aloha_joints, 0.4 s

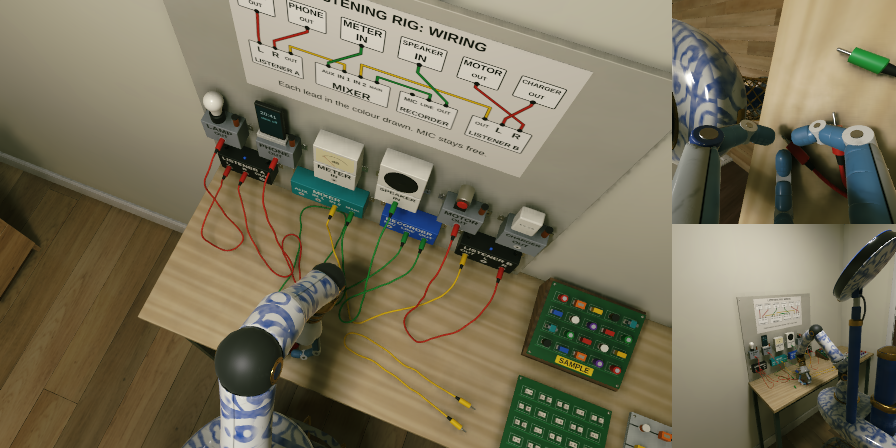R joints -19 33 -18 113 22 70 5, 351 74 14, -53 18 -83, 79 -26 -56, 21, tips 0 -19 132, 16 9 132, -16 9 131. Torso joints 461. Base. Camera 199 -92 1282, 35 13 -93, 38 -92 1
[-0.332, 0.582, -0.321, 1.974, 0.383, 1.219, 0.089, 0.15, 0.000, -0.019, 0.132, 0.016, 0.009, 0.132, -0.016, 0.009, 0.131, 0.461, 0.000, 0.000, 0.000]

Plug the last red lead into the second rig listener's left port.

[-0.332, 0.584, -0.321, 1.973, 0.383, 1.220, 0.089, 0.18, 0.000, -0.020, 0.132, 0.019, 0.011, 0.133, -0.018, 0.011, 0.133, 0.461, 0.000, 0.000, 0.000]
